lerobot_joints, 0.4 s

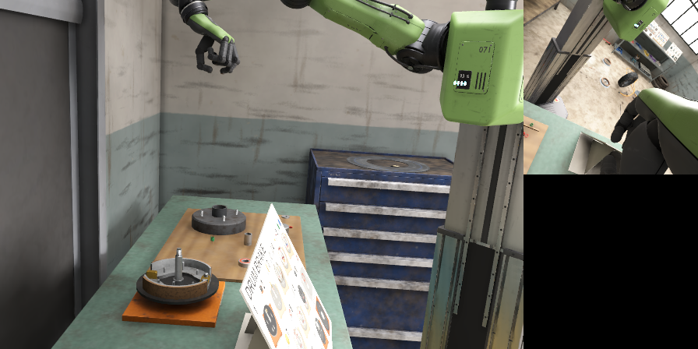R joints -53 139 42 108 26, 487 -451 1342, 13 8 -99, -54 84 0, 9, tips 17 30 107, 18 64 108, 6 43 74, -10 40 66. Torso joints 896. Base. Camera 1176 541 1380, -64 -74 -22, -77 64 6
{"j1.pos": -53.0, "j2.pos": 138.5, "j3.pos": 42.4, "j4.pos": 107.8, "j5.pos": 25.9, "grip.pos": 10, "thumb_x.pos": 17.4, "thumb_y.pos": 29.6, "thumb_z.pos": 106.9, "index_x.pos": 17.8, "index_y.pos": 64.4, "index_z.pos": 108.0, "middle_x.pos": 6.4, "middle_y.pos": 43.3, "middle_z.pos": 74.1, "ring_x.pos": -9.8, "ring_y.pos": 40.1, "ring_z.pos": 65.7, "t1.pos": 896.1, "forward.pos": 0.0, "left.pos": 0.0, "turn_left.pos": 0.0}

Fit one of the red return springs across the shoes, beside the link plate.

{"j1.pos": -53.0, "j2.pos": 138.7, "j3.pos": 42.4, "j4.pos": 107.9, "j5.pos": 25.8, "grip.pos": 10, "thumb_x.pos": 17.5, "thumb_y.pos": 29.4, "thumb_z.pos": 106.1, "index_x.pos": 17.8, "index_y.pos": 64.3, "index_z.pos": 108.0, "middle_x.pos": 6.4, "middle_y.pos": 43.6, "middle_z.pos": 73.8, "ring_x.pos": -9.8, "ring_y.pos": 40.1, "ring_z.pos": 65.8, "t1.pos": 896.1, "forward.pos": 0.1, "left.pos": 0.0, "turn_left.pos": -11.5}
